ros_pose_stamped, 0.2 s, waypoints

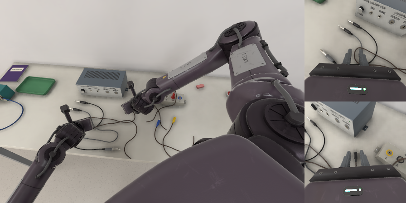R 539 -246 840, 67 -4 -74, -6 -100 1, 28. L 590 -20 842, 66 -24 -71, -34 -94 0, 22. Camera 114 -48 1462, 47 -38 -80, -63 -78 0
right_pose: {position: {x: 0.5386, y: -0.2462, z: 0.8402}, orientation: {x: 0.933, y: -0.027, z: 0.358, w: 0.013}}
right_gripper: {position: 0.0278}
left_pose: {position: {x: 0.5902, y: -0.0200, z: 0.8418}, orientation: {x: 0.909, y: -0.161, z: 0.377, w: 0.067}}
left_gripper: {position: 0.0220}

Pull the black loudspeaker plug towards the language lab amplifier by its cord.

right_pose: {position: {x: 0.5401, y: -0.2461, z: 0.8273}, orientation: {x: 0.932, y: -0.032, z: 0.360, w: 0.011}}
left_pose: {position: {x: 0.5931, y: -0.0201, z: 0.8260}, orientation: {x: 0.912, y: -0.146, z: 0.378, w: 0.061}}
